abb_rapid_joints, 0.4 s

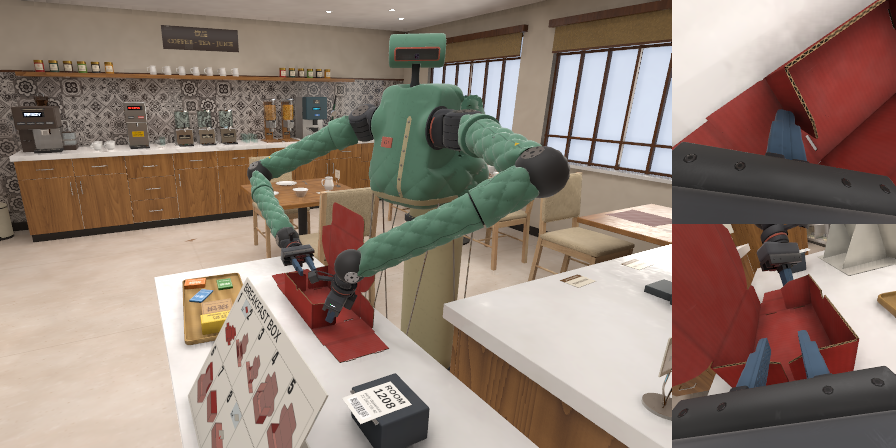R joints 55 46 -96 114 -128 -3 2, 609 35 933, 25 94 -24, 97 -26 0, 35. L joints 84 56 -117 103 -79 43 -23, 699 267 889, -1 -42 -91, -86 -45 22, 0. Torso joints 837. Base. Camera 1375 1090 1499, -62 -73 -29, -76 65 0
T_ROB_R: MoveAbsJ [55.0,46.1,-95.9,113.9,-128.1,-3.4,1.6], vmax, fine, tool0;
T_ROB_R: g_MoveTo 35.4;
T_ROB_L: MoveAbsJ [84.1,55.6,-116.7,103.4,-78.5,42.9,-23.2], vmax, fine, tool0;
T_ROB_L: g_MoveTo 0.0;
Set_torso [836.6];
Set_base [0.0,0.0,0.0];

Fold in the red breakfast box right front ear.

T_ROB_R: MoveAbsJ [55.6,45.5,-97.5,113.1,-127.8,-3.3,2.3], vmax, fine, tool0;
T_ROB_R: g_MoveTo 36.7;
T_ROB_L: MoveAbsJ [85.2,49.7,-118.0,102.1,-75.6,44.9,-4.4], vmax, fine, tool0;
Set_base [-0.1,0.1,0.0];
